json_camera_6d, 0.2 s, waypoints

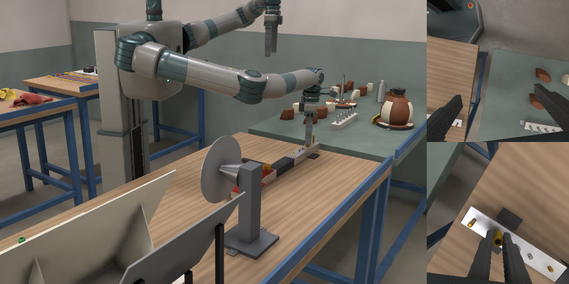R 382 -7 1763, 1 94 33, -21 33 -92, 17. L 260 -409 1979, 0 94 34, 31 -32 89, 128. Base. Camera 648, -1 -94 -33
{"right": {"position": [0.382, -0.007, 1.763], "rotation": [0.977, 0.064, -0.201, -0.211, 0.325, -0.922], "gripper": 0.017}, "left": {"position": [0.260, -0.409, 1.979], "rotation": [-0.950, -0.101, 0.297, 0.314, -0.319, 0.894], "gripper": 0.128}, "base": [0.000, 0.000, 0.000]}

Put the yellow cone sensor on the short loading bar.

{"right": {"position": [0.382, -0.008, 1.762], "rotation": [0.978, 0.066, -0.200, -0.211, 0.325, -0.922], "gripper": 0.038}, "left": {"position": [0.260, -0.409, 1.979], "rotation": [-0.950, -0.100, 0.297, 0.313, -0.320, 0.894], "gripper": 0.128}, "base": [0.000, 0.000, 0.000]}
